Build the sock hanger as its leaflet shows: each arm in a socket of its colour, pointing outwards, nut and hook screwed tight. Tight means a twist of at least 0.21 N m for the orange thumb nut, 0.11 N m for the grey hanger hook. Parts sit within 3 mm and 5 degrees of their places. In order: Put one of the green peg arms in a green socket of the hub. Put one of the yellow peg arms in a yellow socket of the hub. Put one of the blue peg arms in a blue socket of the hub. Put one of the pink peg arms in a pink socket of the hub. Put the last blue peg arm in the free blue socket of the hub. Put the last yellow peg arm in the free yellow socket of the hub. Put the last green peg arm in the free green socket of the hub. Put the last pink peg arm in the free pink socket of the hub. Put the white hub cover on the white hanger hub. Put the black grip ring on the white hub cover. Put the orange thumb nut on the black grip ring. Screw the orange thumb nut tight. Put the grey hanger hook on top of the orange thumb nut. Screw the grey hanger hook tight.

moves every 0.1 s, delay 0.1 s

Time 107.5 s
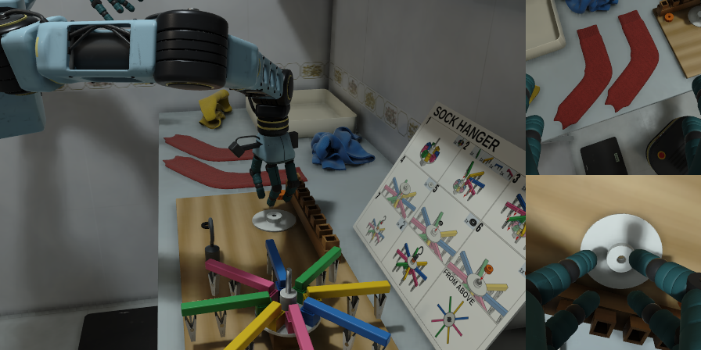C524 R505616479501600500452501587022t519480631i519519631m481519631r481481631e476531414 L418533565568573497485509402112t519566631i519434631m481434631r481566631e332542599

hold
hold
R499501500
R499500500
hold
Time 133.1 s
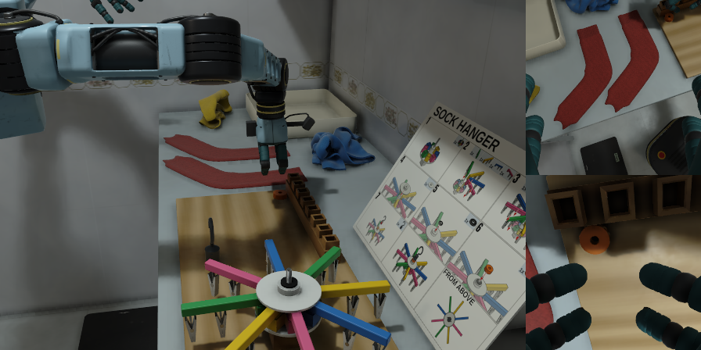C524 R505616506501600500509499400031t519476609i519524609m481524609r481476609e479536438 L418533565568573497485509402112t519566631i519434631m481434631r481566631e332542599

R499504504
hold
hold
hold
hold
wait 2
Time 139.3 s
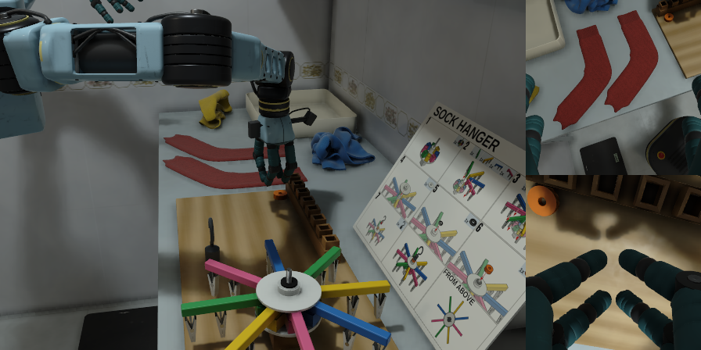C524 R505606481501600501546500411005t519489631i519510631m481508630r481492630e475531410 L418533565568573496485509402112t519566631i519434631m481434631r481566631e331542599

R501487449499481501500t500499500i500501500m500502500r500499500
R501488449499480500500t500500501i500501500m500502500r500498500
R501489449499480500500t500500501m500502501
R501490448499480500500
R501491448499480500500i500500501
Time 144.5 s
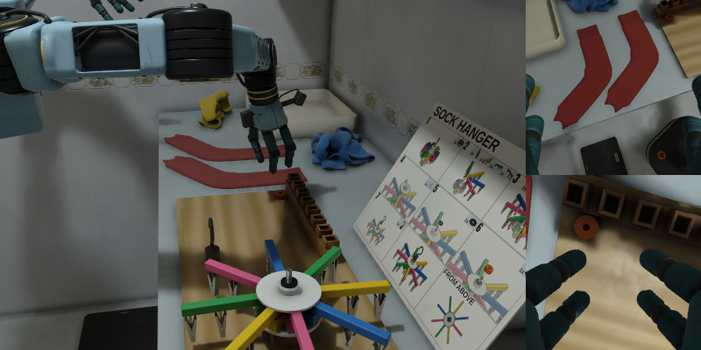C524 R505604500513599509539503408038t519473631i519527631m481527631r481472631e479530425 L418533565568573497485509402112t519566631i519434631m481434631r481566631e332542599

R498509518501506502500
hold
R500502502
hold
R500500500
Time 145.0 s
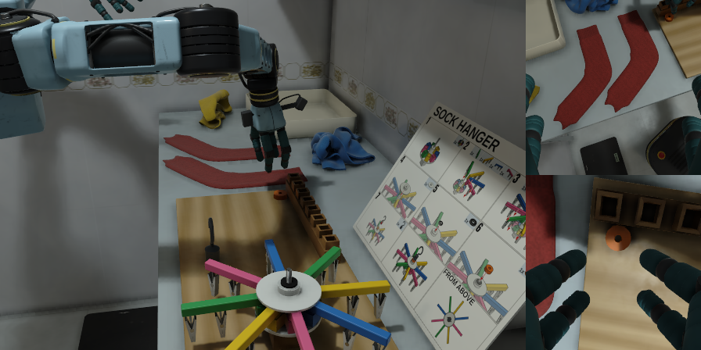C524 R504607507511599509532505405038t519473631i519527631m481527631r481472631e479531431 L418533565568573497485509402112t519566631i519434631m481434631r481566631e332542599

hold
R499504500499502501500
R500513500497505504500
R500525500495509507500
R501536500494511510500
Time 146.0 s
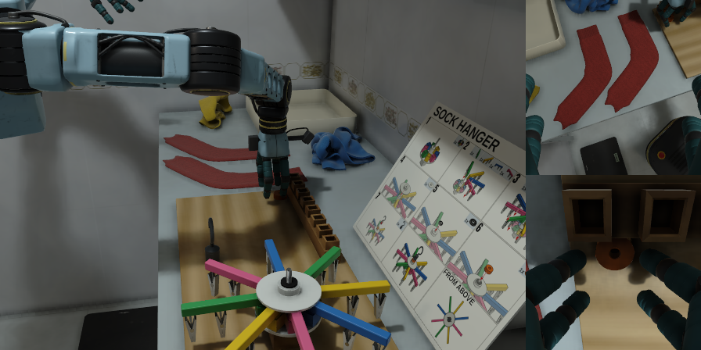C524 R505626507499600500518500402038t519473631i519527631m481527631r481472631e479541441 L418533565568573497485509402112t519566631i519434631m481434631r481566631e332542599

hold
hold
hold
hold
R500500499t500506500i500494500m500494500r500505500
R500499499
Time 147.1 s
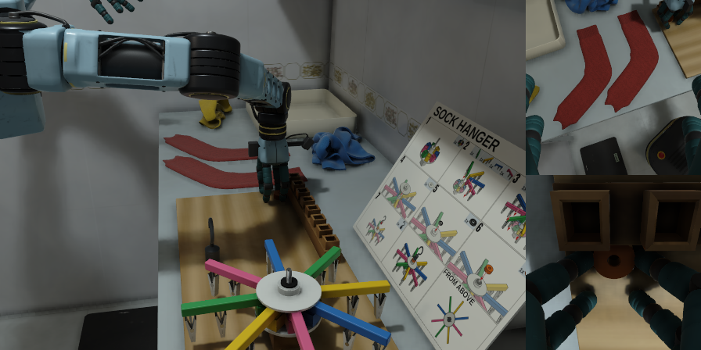C524 R505627507500600500518500402028t519478632i519523632m481518631r481480631e478542441 L418533565568573497485509402112t519566631i519434631m481434631r481566631e332542599

Rm500494500r500504500
R499498499r500504500
R499497499m500495499r500504500
R500494499r500504500
R500492499m500498500r500504500
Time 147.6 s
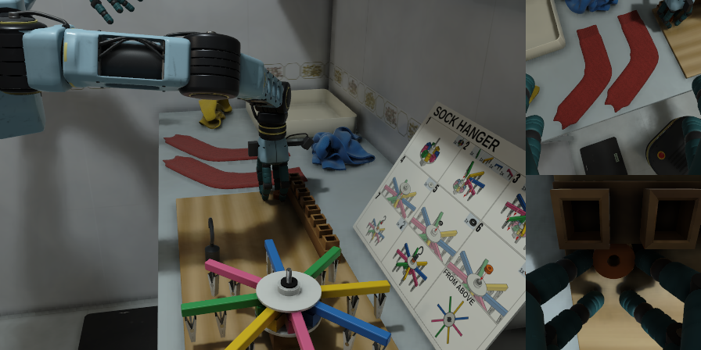C524 R505627507500600500518500402029t519478632i519523632m481511631r481486631e479542441 L418533565568573497485509402112t519566631i519434631m481434631r481566631e332542599

R499493499t500502499i500497499r500501500
R499495499t500507498i500490497m500494497r500506497
Rt500511496i500483494m500487494r500512494
Rt500513496i500480493m500484492r500515493
Rm500488494
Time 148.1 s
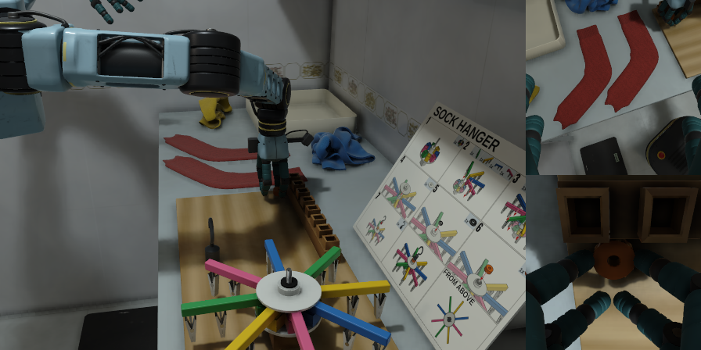C524 R505625507500600500518500402026t519480631i519522631m481505628r481493628e479541441 L418533565568573497485509402112t519566631i519434631m481434631r481566631e332542599

Ri500480493
hold
R499498499
R498495498
R497492497
R496488494500499500500
R496484491500497500500
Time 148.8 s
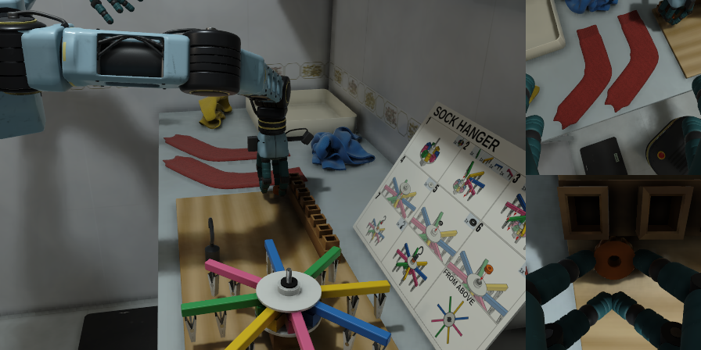C524 R504624507500600500518500402025t519480631i519522631m481504628r481493628e479540440 L418533565568573497485509402112t519566631i519434631m481434631r481566631e332542599

R496480486500495500500
R497476481500493500500
R497474474500491500500
R498472468500489500500
R500472462500486501500e496484462
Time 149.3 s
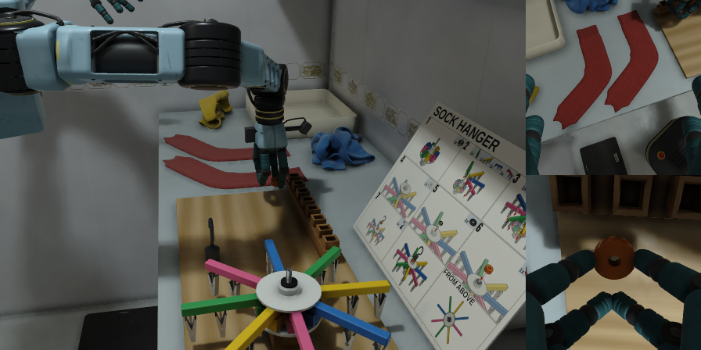C524 R503615500501600500527500404025t519480631i519522631m481504628r481493628e479535429 L418533565568573496485509402112t519566631i519434631m481434631r481566631e332542599

R501473457500484501500
R501476453499483501500
R501480450499482501500
R502483448499481500500
R502485447499480500500
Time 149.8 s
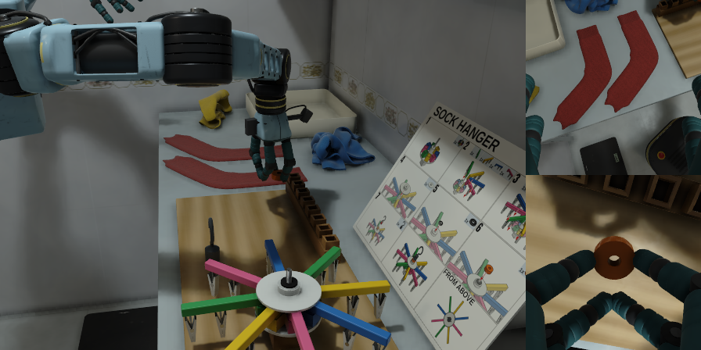C524 R504605482500600501547500412025t519480631i519522631m481504628r481493628e475531411 L418533565568573496485509402112t519566631i519434631m481434631r481566631e332542599

R502486446499480500500
R502488446499480501500
R502489445499480501500
R502490445500480501500
R502491445500479500500
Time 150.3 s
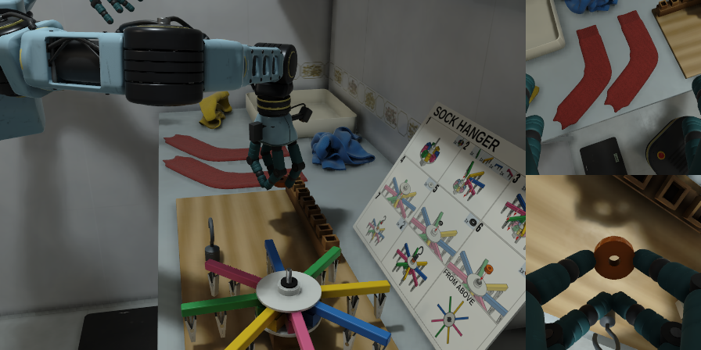C524 R505600463501600501568500426025t519480631i519522631m481504628r481493628e468532396 L418533564568573496485509402112t519566631i519434631m481434631r481566631e332542599

R502493444499479500500
R502493445499479500500
R502494445499480500500
R502494445499480500500
R502495444499480500500
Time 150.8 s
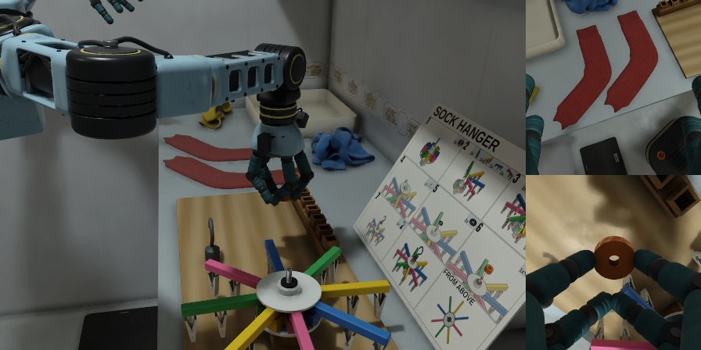C524 R506597442501600501586500448025t519480631i519522631m481504628r481493628e456536382 L418533564568573496485509402112t519566631i519434631m481434631r481566631e332542599

R502495444499479500500
R502496444499479500500
R502496444499480500500
R502497444499480500500e476511488
R502498446499480500500e479510490
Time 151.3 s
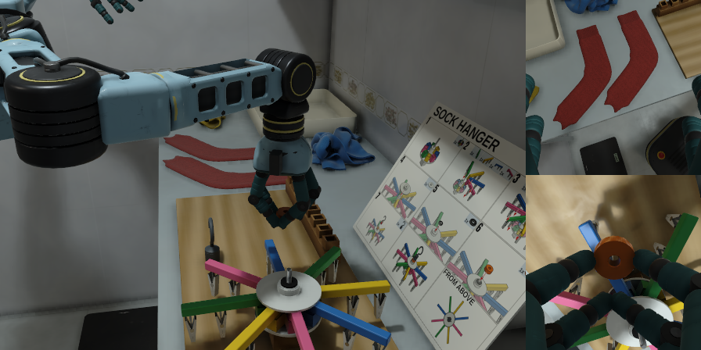C524 R507595417501600501597500477025t519480631i519522631m481504628r481493628e442540373 L418533564568573497485509402112t519566631i519434631m481434631r481566631e332542599

R501499448499480500500
R501500452499482500500
R501500457499484500500
R501500463499487500500
R500500470499489500500
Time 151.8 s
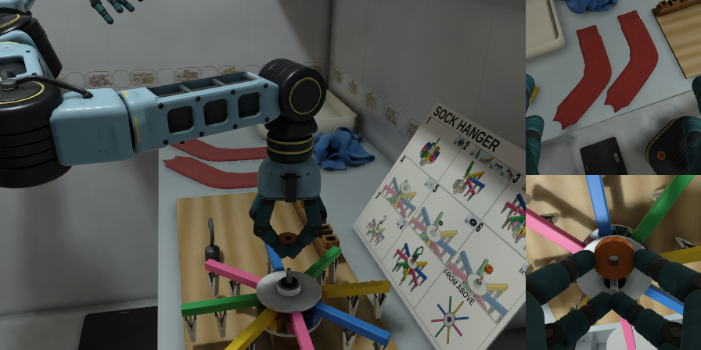C524 R508595397500600501600500503025t519480631i519522631m481504628r481493628e436543370 L418533564568573497485509402112t519566631i519434631m481434631r481566631e332542599

R500500477500492500500
R500500484500494500500
R499500490500496500500
hold
hold
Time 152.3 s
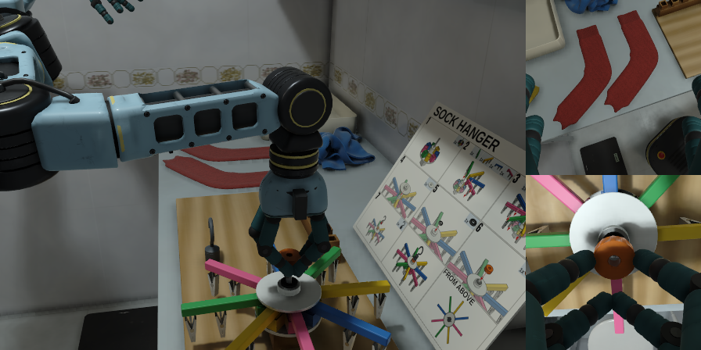C524 R508595389500600501599500513025t519480631i519522631m481504628r481493628e434543369 L418533564568573497485509402112t519566631i519434631m481434631r481566631e332542599

R499499499
hold
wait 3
R498499501
hold
R498499501
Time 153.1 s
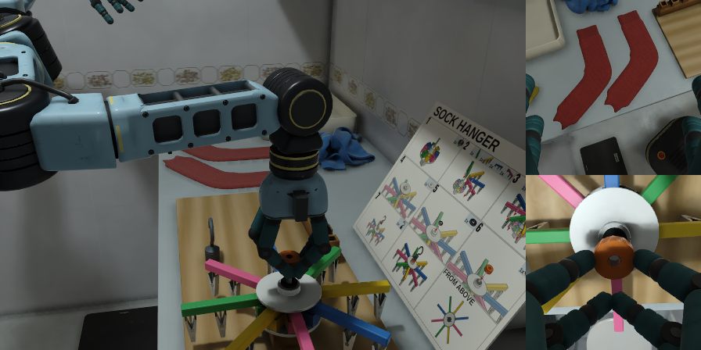C524 R508595389500600501599500513025t519480631i519522631m481504628r481493628e434543369 L418533564568573497485509402112t519566631i519434631m481434631r481566631e332542599

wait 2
R499501501499500499500
R499504501499500498500
R499507501
R499509501499500499500
R499510501
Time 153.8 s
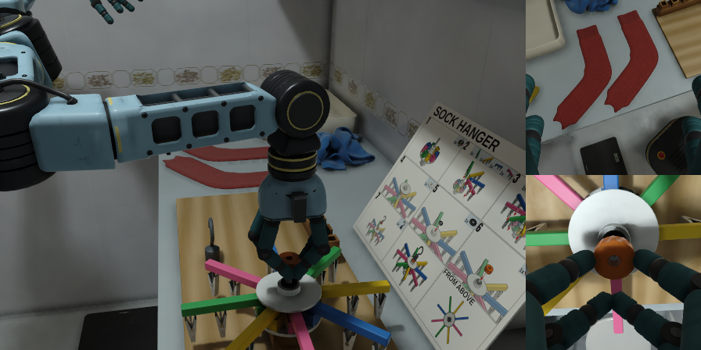C524 R508597390501600500599499513025t519480631i519522631m481504628r481493628e434543369 L418533564568573497485509402112t519566631i519434631m481434631r481566631e332542599

R499511500e498504500
R498511500
R498509500500500499500
hold
R499502500
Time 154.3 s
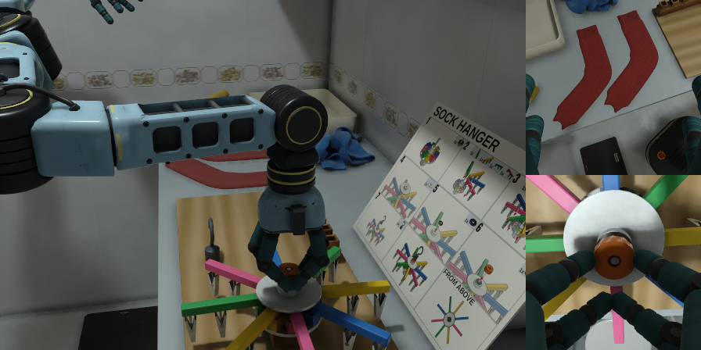C524 R508601390502600499599498513025t519480631i519522631m481504628r481493628e433544369 L418533564568573497485509402112t519566631i519434631m481434631r481566631e332542599

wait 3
Rt500508498i500485495m500492496r500508497
Rt500503499i500495499m500497499r500503499
Rt500499500i500501500m500501500r500499500
Rt500497500i500503500m500503500r500497500
Rt500495500i500505500m500505500r500495500
Rt500491500i500508499m500517501r500486501
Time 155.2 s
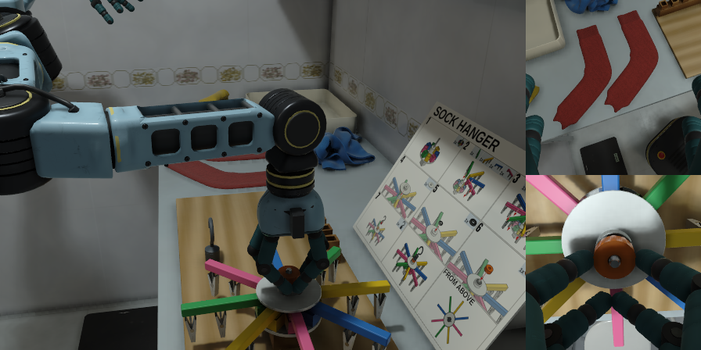C524 R508602390502600499599498513030t519478631i519524631m481507629r481491629e433544369 L418533564568573497485509402112t519566631i519434631m481434631r481566631e332542599

Rt500496500i500505500m500518502r500485502
Rt500499500i500499500
R499499501t500502500i500497500m500508501r500493501
R499499505500500501500
R498500509r500498500
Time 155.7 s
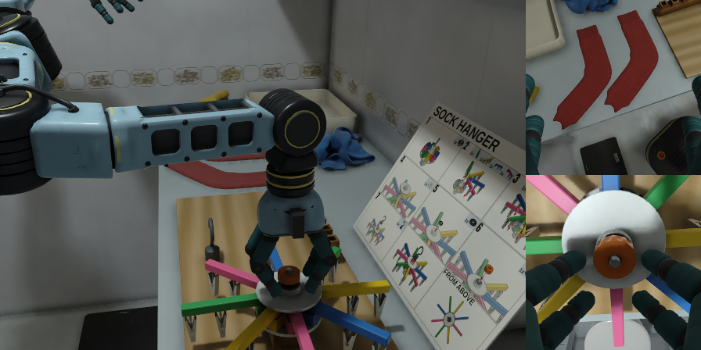C524 R508602390502600499599498513038t519473631i519527631m481525631r481476631e434544369 L418533564568573497485509402112t519566631i519434631m481434631r481566631e332542599

R498500512m500502500r500498500
R498500513501500501500
R498500509
hold
hold
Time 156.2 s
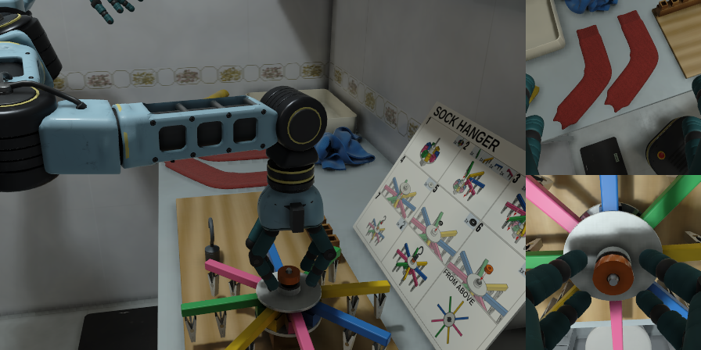C524 R508602394501600500599499513037t519473631i519527631m481527631r481473631e435543370 L418533564568573497485509402112t519566631i519434631m481434631r481566631e332542599

hold
hold
Rt500505500i500495500m500496500r500504500
hold
Rt500505500i500495500m500496500r500504500
Rt500505500i500495500m500496500r500504500
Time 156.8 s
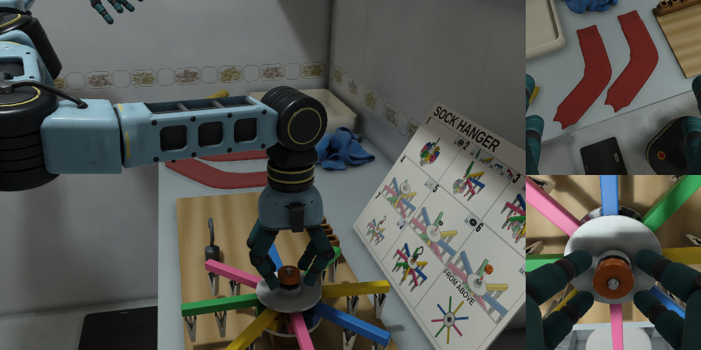C524 R508602394501600500599499513028t519478631i519522631m481523631r481477631e435543370 L418533564568573497485509402112t519566631i519434631m481434631r481566631e332542599

R499499500500500501500t500505500i500495500m500496500r500504500
R499499500500502501500t500505500i500495500m500496500r500504500
R499499500500515500500t500505500i500495500m500496500r500504500
R499500500500530500500t500505500i500495500m500496500r500504500
R498500500500549500500t500505500i500495500m500496500r500504500e500501500
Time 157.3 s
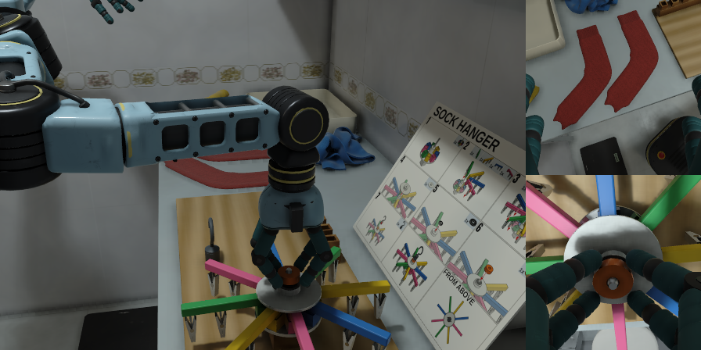C524 R508602394500600500600500500014t519486631i519516631m481518631r481482631e435543370 L418533564568573497485509402112t519566631i519434631m481434631r481566631e332542599

R498500500500562500500t500505500i500495500m500496500r500504500
R499500500500571500500t500499500i500498500m500496500r500504500e499503500
R499500500499575500500t500498500i500501500m500496500r500504500
R499500500499576500500t500501500i500499500m500499500r500499500e499502500
R499500500499577499500t500506498i500494498m500495498r500504498
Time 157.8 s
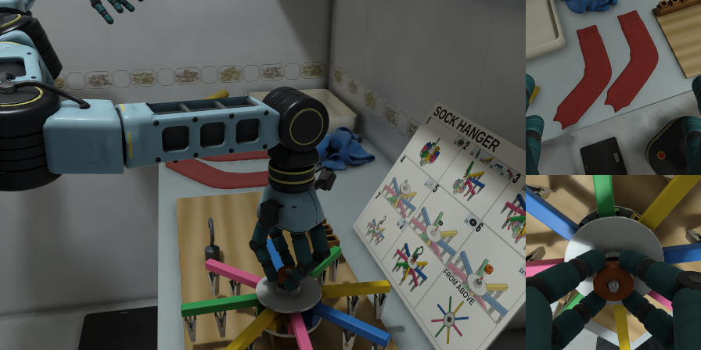C524 R508602394499600500559500419010t519486631i519512631m481514631r481487631e436543370 L418533564568573497485509402112t519566631i519434631m481434631r481566631e332542599

R499499500500577499500t500510497i500489496m500491496r500509496e499504500
R499499500500577499500i500489495m500490495r500510496
R499499500500577500500m500491496
R498499500500577500500i500490496e499502500
R498498500500577500500t500507497m500492497
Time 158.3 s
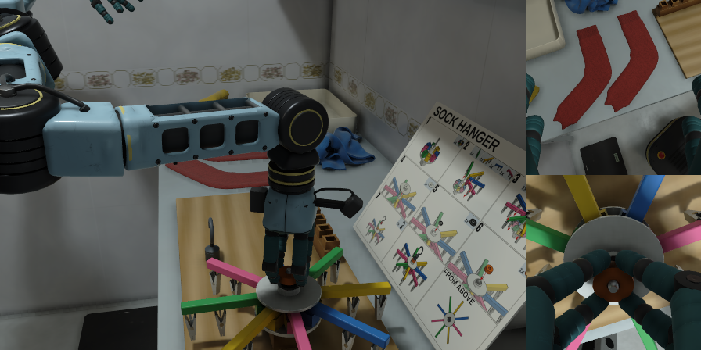C524 R508603394500600500457500410002t519490631i519509630m481512630r481488630e435544370 L418533564568573497485509402112t519566631i519434631m481434631r481566631e332542599

R499498500500577500500e501504501
R499499500500577500500
R499499500499577500500
R499499500499577500500e499502500
R499498501499576500500
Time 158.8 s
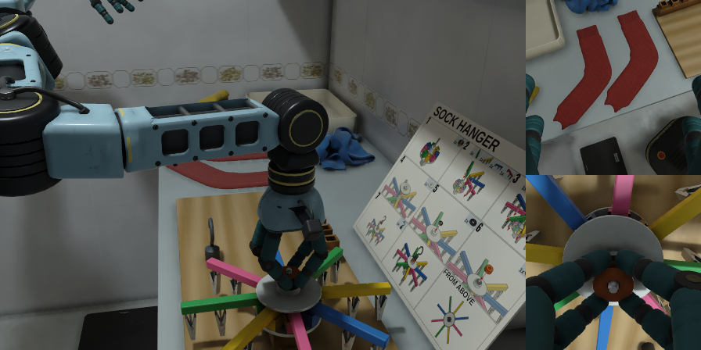C524 R508603394500600500400500494002t519491630i519509630m481512630r481488630e435545370 L418533564568573497485509402112t519566631i519434631m481434631r481566631e332542599

R499498501500576499500
R499499500500577500500e499502500
R499499500500577500500
R499499500500577500500e501504501
R499499500500577500500
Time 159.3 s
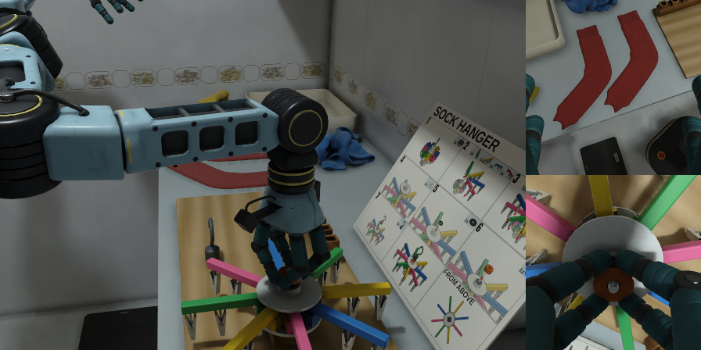C524 R508603394500600500446500584002t519491630i519509630m481512630r481489630e435545370 L418533564568573497485509402112t519566631i519434631m481434631r481566631e332542599

R499499500500577500500e501504501
R499499500500577500500
R499499500500577500500
R498499500500577500500t499506498i500489495e499502500
R498499500500573500500e500506501
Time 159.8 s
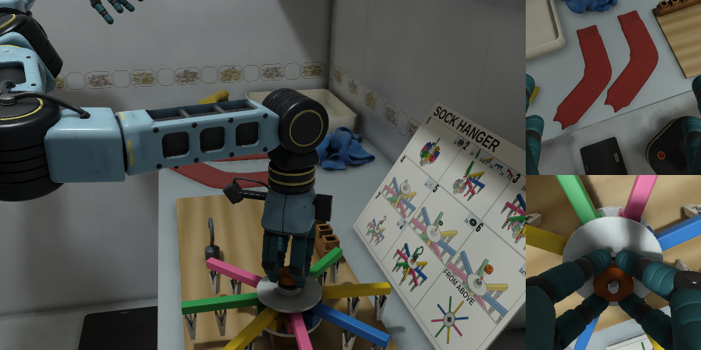C524 R508603394500600500548500588002t519491630i519509630m481512630r481489630e435546370 L418533564568573497485509402112t519566631i519434631m481434631r481566631e332542599

R498498499500556499500e500511502
R499498499500537499500e499517503
R498497492499522499500e496537508
R498498494499515499500e499562521
R499499501500511500500e505570532
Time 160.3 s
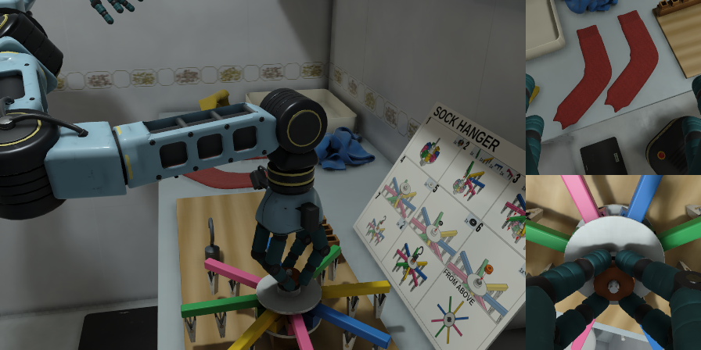C524 R508603392500600499587500549001t519491631i519509630m481512630r481489630e434557372 L418533564568573497485509402112t519566631i519434631m481434631r481566631e332542599

R500500508501510500500e510554531
R500500509501509500500e510536525
R500499505500510500500e507525520
R500500502500509500500e506522519
R500500502500507500500
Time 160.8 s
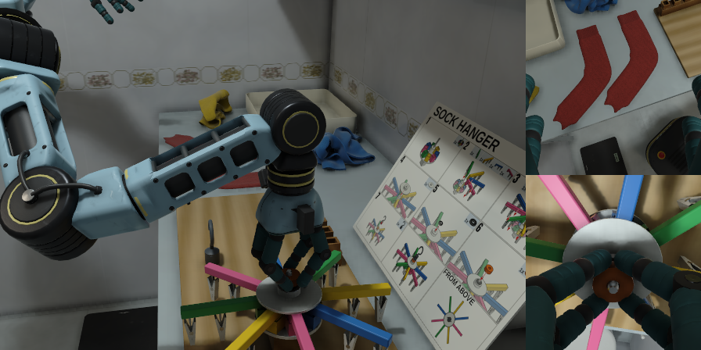C524 R508603393500600500593500536001t519491631i519508630m481511630r481489630e437574383 L418533564568573497485509402112t519566631i519434631m481434631r481566631e332542599

R499500502m501493498r501508497
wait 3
Rt500503499i500495498m500496499r500505499
Rt500501500i500499500m500499500r500501500
Rt500498500i500502500m500502500r500498500
Rt500496500i500504500m500504500r500496500
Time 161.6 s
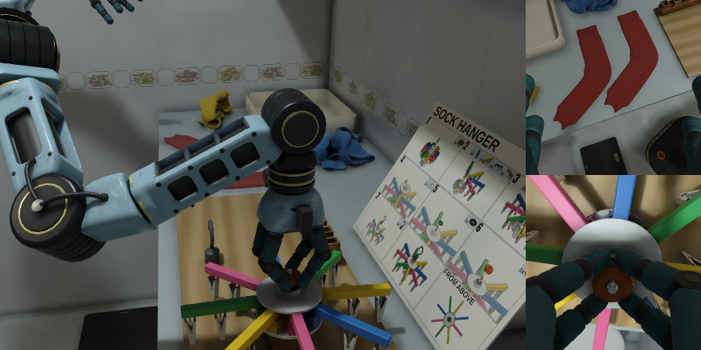C524 R508603394500600500594500533003t519490631i519509631m481512630r481487630e437576384 L418533564568573497485509402112t519566631i519434631m481434631r481566631e332542599

Rt500489500i500510500m500510500r500490500
Rt499482499i500518500m500518500r500483500
Rt499486500i500515501m500516501r500481501
Rt500493500i500509500m500507501
Rt500500501i500503500m500500501r500499500
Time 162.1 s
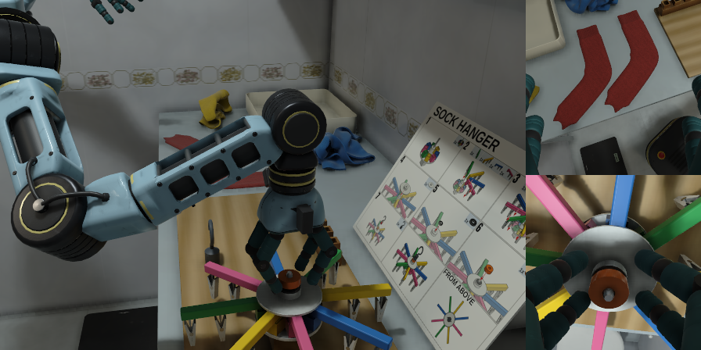C524 R508603394500600500594500533035t518473631i519525631m481528631r481471631e437576385 L418533565568573497485509402112t519566631i519434631m481434631r481566631e332542599

R499499499t500501500r500505500
hold
Rm500499500
R498498500500490500500
R498498500500468500500e495475480
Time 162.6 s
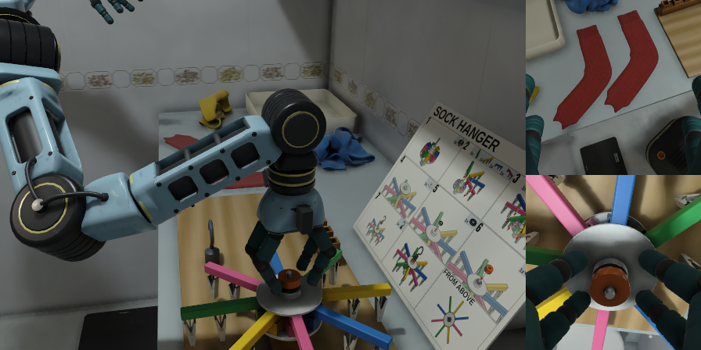C524 R508603394500600500594500535036t518474631i519526631m481526631r481473631e437575384 L418533564568573497485509402112t519566631i519434631m481434631r481566631e332542599

R498498499500447500500e493456468
R498499499500434500500e493446466
R499499499500428500500e496445472
R499498500501426501500e499450480
R500499501501425501500
